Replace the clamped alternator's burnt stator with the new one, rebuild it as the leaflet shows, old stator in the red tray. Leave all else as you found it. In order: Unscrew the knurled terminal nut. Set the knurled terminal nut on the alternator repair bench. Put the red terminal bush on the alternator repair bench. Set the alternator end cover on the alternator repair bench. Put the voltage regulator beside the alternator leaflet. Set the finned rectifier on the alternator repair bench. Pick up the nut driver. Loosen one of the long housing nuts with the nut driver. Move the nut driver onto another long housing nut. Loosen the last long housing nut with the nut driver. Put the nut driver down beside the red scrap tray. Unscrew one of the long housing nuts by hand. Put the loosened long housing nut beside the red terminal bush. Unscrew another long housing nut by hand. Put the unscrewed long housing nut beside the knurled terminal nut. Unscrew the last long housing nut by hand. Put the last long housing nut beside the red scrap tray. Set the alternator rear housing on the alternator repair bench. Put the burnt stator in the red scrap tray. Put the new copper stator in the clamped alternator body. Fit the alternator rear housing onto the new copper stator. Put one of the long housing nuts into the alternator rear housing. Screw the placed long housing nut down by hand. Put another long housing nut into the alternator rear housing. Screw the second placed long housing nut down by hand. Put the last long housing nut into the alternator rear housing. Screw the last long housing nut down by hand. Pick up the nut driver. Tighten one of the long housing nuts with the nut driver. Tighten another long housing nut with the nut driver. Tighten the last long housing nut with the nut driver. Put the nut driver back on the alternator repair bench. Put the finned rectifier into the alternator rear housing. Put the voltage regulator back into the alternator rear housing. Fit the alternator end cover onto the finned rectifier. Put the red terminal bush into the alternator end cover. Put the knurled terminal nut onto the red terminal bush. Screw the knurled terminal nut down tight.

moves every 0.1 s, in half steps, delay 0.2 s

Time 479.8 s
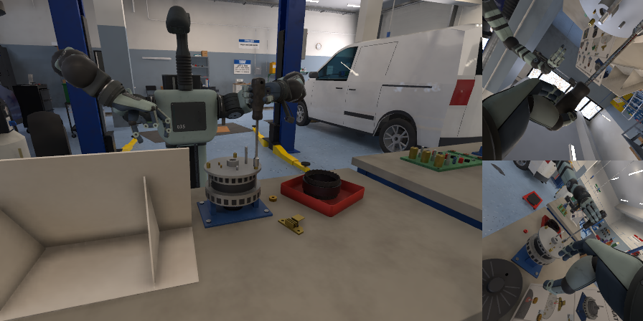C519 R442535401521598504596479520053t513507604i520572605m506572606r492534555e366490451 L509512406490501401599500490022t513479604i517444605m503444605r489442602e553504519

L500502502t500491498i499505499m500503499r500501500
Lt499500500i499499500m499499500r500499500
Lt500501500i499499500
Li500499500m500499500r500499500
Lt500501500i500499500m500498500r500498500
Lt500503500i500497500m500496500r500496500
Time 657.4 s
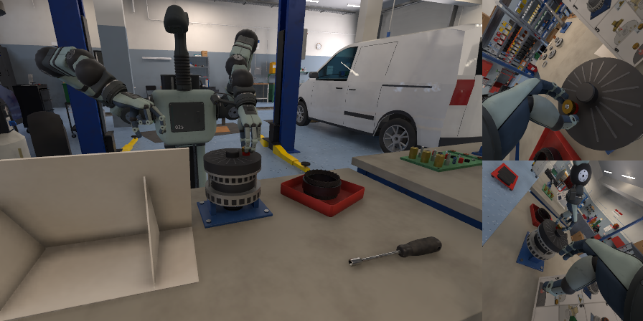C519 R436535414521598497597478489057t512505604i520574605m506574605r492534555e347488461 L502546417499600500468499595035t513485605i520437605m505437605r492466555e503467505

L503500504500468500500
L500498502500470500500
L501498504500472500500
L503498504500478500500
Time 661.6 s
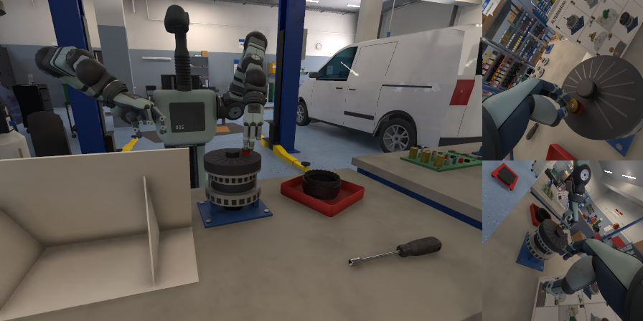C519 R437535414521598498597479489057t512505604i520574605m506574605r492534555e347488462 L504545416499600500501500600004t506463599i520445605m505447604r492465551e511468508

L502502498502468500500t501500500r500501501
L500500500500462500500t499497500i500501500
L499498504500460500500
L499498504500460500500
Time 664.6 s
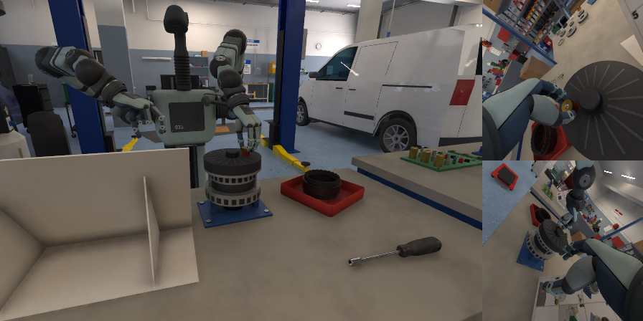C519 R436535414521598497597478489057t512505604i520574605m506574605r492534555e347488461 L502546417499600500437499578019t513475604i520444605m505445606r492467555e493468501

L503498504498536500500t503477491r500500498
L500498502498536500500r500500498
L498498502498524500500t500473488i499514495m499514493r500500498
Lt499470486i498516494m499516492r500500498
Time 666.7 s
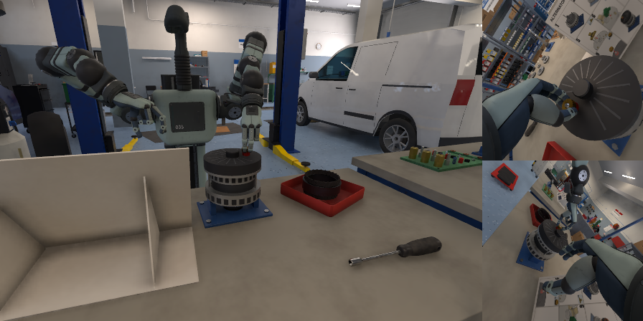C519 R436535414521598497597479489057t512505604i520574605m506574605r492534555e347488461 L503547417498600500501500600015t518474604i519444605m504448605r492464547e511469507

Lt491470485
L496498501500504500500
L496498501500518500500
L496498501500530500500t490470484
L496498503500526500500
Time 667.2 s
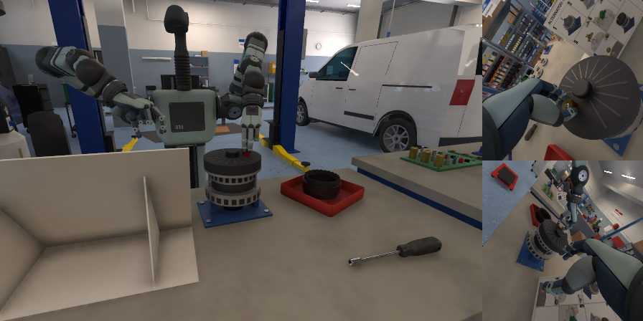C519 R436535414521598497597478489057t512505604i520574605m506574605r492534555e347488461 L503547417499600500503500600015t518474604i519444605m504448605r492464547e512469507

Lt489470484
hold
hold
L496498503500518500500
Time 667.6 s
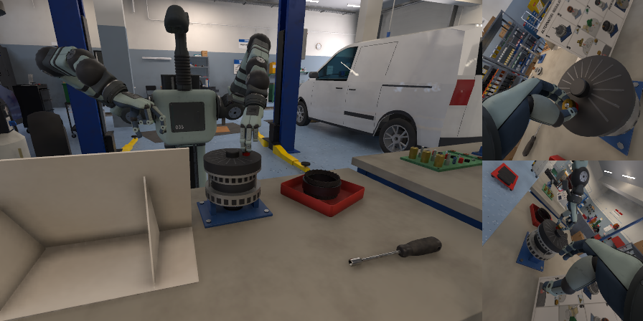C519 R436535414521598497597479489057t512505604i520574605m506574605r492534555e347488461 L503547416499600500517500599015t518474604i519444605m504448605r492464547e515470507

L496498503500534500500
L498498502500542500500
L498498502498544500500
L496498503498544500500
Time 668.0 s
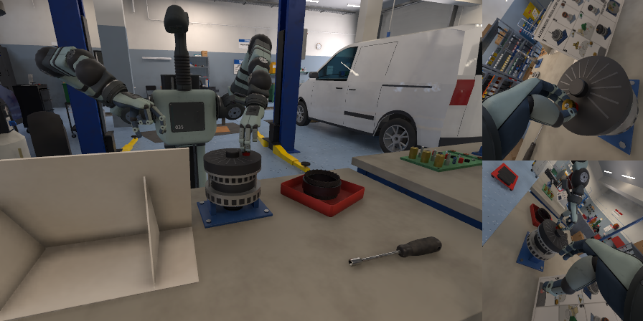C519 R436535414521598497597478489057t512505604i520574605m506574605r492534555e347488461 L503547416499600500527500596015t517474604i519444605m504448605r492464547e517471507

L495496503500540500500t493470486i499519493m501513494
L492496510502526500500t513483493i499518494m500513493
Lt513489496m499513493
Lt512492497i498515494m497514493
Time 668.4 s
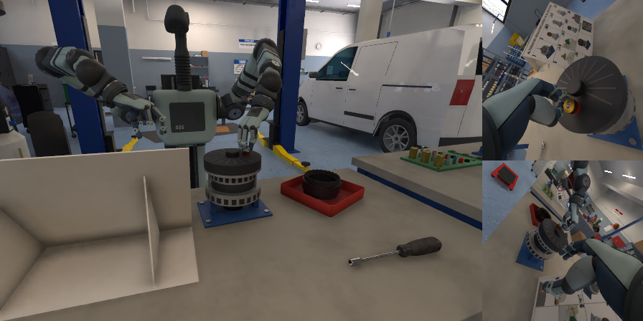C519 R437536413521598498597479489057t512505604i520574605m506574605r492534555e347488462 L503547415499600500554501584000t501455595i519448604m505453604r492464547e521475505

Lt511491497i497515494m496514493
L500498518m497515492
Lt513490496i497516494m498516492
Lt513491495m498517491
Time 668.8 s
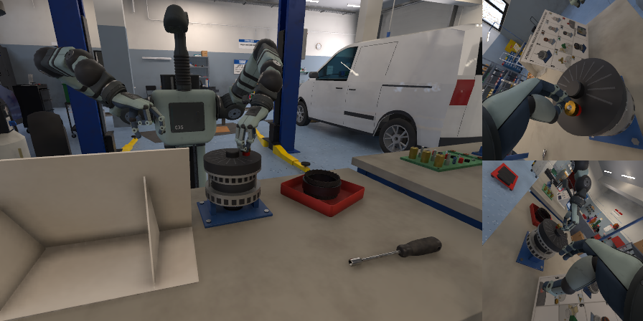C519 R436535413521598498597478489057t512505604i520574605m506574605r492534555e346488462 L502546415499600499557501582000t502451595i520451604m506453605r492464547e521475504

L501498506500500500500t513490495i497518493m498518491
Lm498518490
Lt513489494m497517491
Lt512489493i498517492m497517491
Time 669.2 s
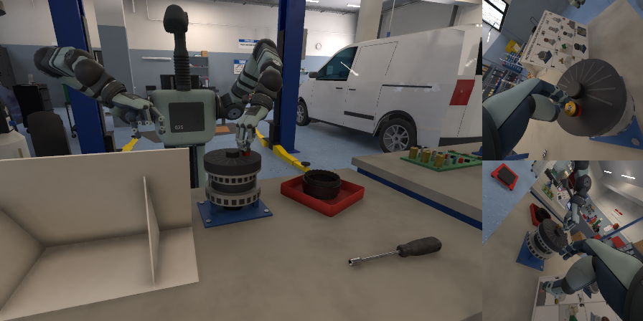C519 R436535413521598498597478489057t512505604i520574605m506574605r492534555e347488462 L502546415499600499557502582000t502450595i520451605m506453605r492464547e521475504

hold
Rt500498500i500502500m500502500 L506494511t511491493i498515493m497515492
Rt500494500i500505500m500506500 L504476509t509504500i498505497m499505497r500501502
Rt500491500i500508500m500509500 L509460513500496500500t506512504i498502499m499502500r500501504
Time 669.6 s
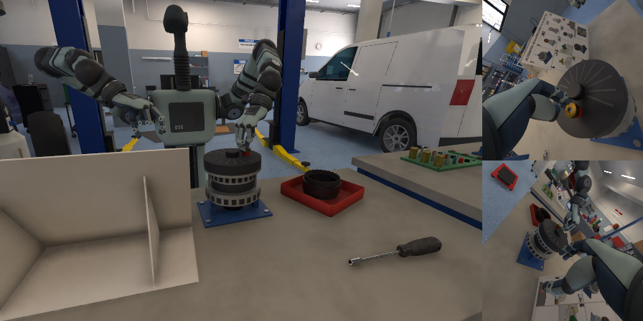C519 R436535413521598498597478489057t512505604i520574605m506574605r492534555e347488462 L502546414499600498558502582000t503450595i520454605m507454606r492464547e521475504

Rt500489500i500510500m500511500 L528452527500488500500t506522507i500494501m499494501r500502507
Rt500490499i500510499m500510500 L549460539500478500500t506523507i501486503m500490501r500502506
L567476549502470500500t505521504i500485502m500487501r500501504
L577488558502464500500t503516502i500487500m499488500r500500502
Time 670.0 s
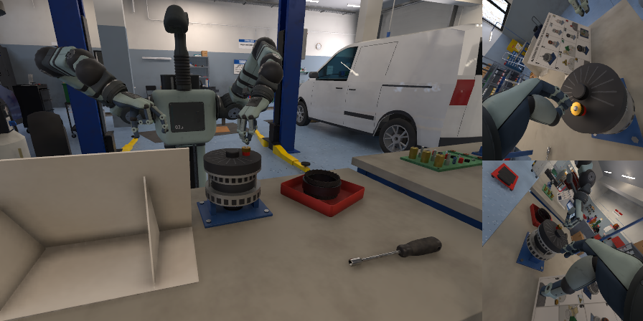C519 R436535414521598497597478490075t512496604i520583605m506583605r492534555e347487462 L504539417499600498555502584000t507460598i520456604m506453607r492465551e521473508

L583494565502462500500t502513501i500488500m499489499
L583494567502462500500t501512501i500489500m499489499
L583494565502462500500t501511501i500489500m500489499
L576494562502464500500t501511501i500489500m500489499
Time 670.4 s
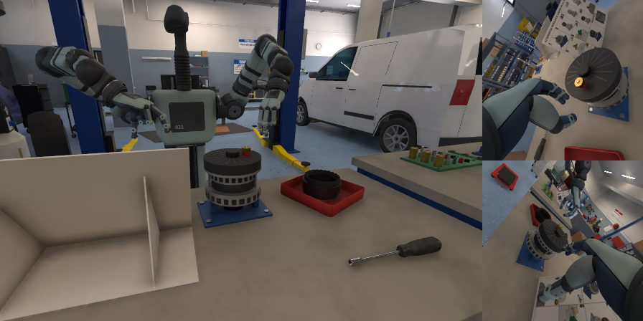C519 R436535414521598498597478489081t512490603i520589604m506589605r492534555e347488461 L517536426500600499536501593029t512481602i520440605m506439607r492466555e524469521

L563496550500470500500t500511501i500489500m500489500e535514550
L554496542500476500500t500511501i500489500m500489499e571544547
L548498537502478500500t500511500i500492500m500489499e579558539
L542496534502482500500t500510499i500490499m500490499e559550527
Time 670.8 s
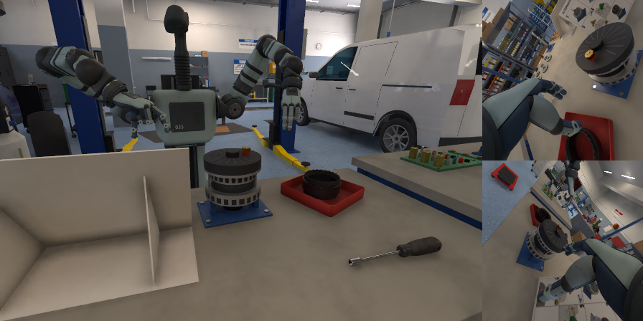C519 R436535414521598497597478489081t512490603i520589604m506589605r492534555e347488461 L534535439500600500510500599056t513495604i520426605m506426606r492466555e527469534

L530496527502486500500e536534515
L515496515
hold
hold
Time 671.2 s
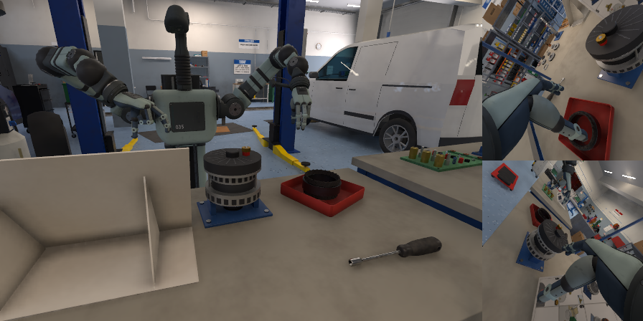C519 R437535414521598497597479489081t512490603i520589604m506589605r492534555e347488461 L544535446499600500495500600081t512510603i520412605m506412605r492466555e541479541

hold
hold
hold
R496498503 L496500501
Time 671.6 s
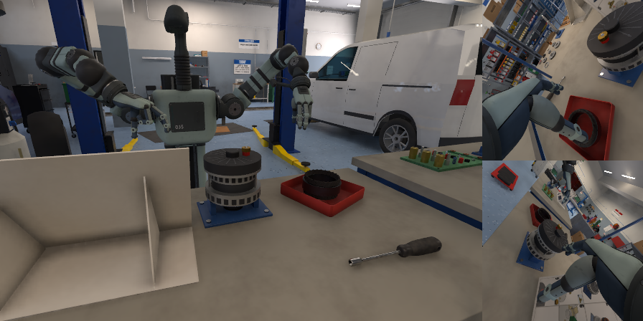C519 R436535414521598497597478489081t512490603i520589604m506589605r492534555e347488461 L545534447500600501494499600081t512511603i520411604m506411605r492466555e541479541

hold
L496498501
hold
hold
hold
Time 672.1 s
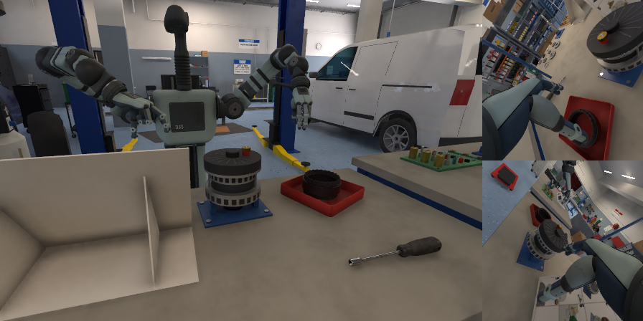C519 R436535414521598497597478489081t512490603i520589604m506589605r492534555e347488462 L545535447500600501494499600081t512511603i520411604m506411605r492466555e541479541

hold
hold
hold
hold
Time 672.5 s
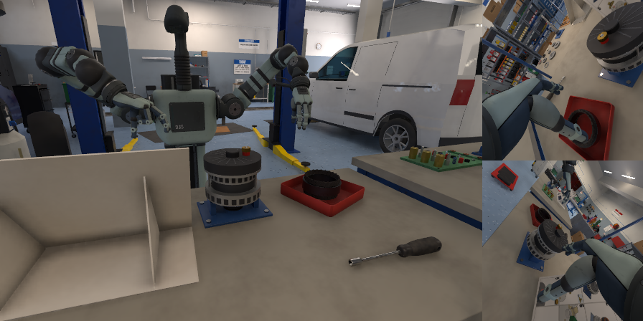C519 R436535414521598497597478489081t512490603i520589604m506589605r492534555e347488462 L544534447500600501494499600081t512511603i520411604m506411605r492466555e541479541

hold
hold
hold
hold
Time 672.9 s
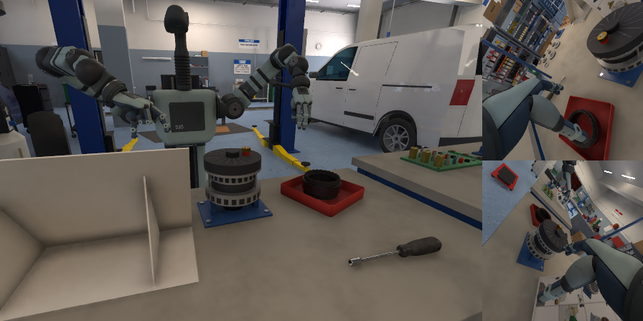C519 R436535414521598497597478489081t512490603i520589604m506589605r492534555e347488462 L544534447500600501494499600081t512511603i520411604m506411605r492466555e541479541

done
